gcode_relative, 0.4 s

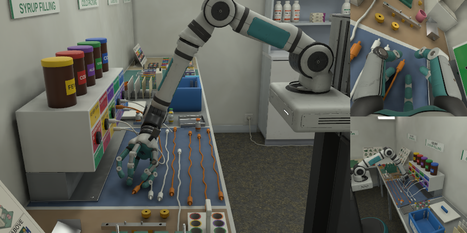R 647 232 847, 22 82 -53, 87 -41 -27, 59, tips 0 -36 147, 34 -11 147, 21 29 147, -24 32 147, -44 -13 147. Base. Camera 496 1192 1375, 2 -94 -33, -100 -2 -2

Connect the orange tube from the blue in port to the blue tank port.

G91 G1 X1.3 Y8.1 Z18.4 A-22.2 B6.0 C-0.9 S56.7
M100 (ring) 4.4 -3.9 -0.7
M100 (little) 11.5 2.1 -0.5
